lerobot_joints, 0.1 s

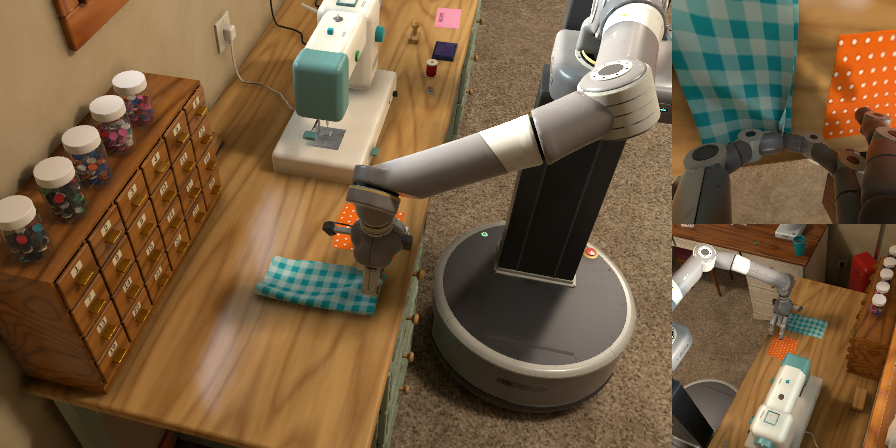R joints 1 82 -63 81 42 81 86, 511 -383 21, -19 1 -98, -98 3 19, 0, tips 0 -12 158, 30 95 176, 0 6 160, -30 95 176. Torso joints 803. Camera 1350 -233 1022, -68 -19 -71, -26 97 -1
{"j1.pos": 0.9, "j2.pos": 81.6, "j3.pos": -63.4, "j4.pos": 81.1, "j5.pos": 41.9, "j6.pos": 81.4, "j7.pos": 86.0, "grip.pos": 0, "thumb_x.pos": 0.0, "thumb_y.pos": -12.3, "thumb_z.pos": 157.7, "index_x.pos": 30.3, "index_y.pos": 95.1, "index_z.pos": 175.9, "middle_x.pos": 0.0, "middle_y.pos": 6.2, "middle_z.pos": 160.2, "ring_x.pos": -30.3, "ring_y.pos": 94.6, "ring_z.pos": 176.1, "t1.pos": 803.1}

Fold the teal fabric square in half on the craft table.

{"j1.pos": 1.0, "j2.pos": 82.3, "j3.pos": -63.2, "j4.pos": 80.9, "j5.pos": 42.6, "j6.pos": 81.3, "j7.pos": 87.5, "grip.pos": 0, "thumb_x.pos": 0.0, "thumb_y.pos": -1.1, "thumb_z.pos": 150.6, "index_x.pos": 30.3, "index_y.pos": 94.7, "index_z.pos": 176.1, "middle_x.pos": 0.0, "middle_y.pos": -13.7, "middle_z.pos": 146.7, "ring_x.pos": -30.3, "ring_y.pos": 95.4, "ring_z.pos": 176.0, "t1.pos": 803.1}
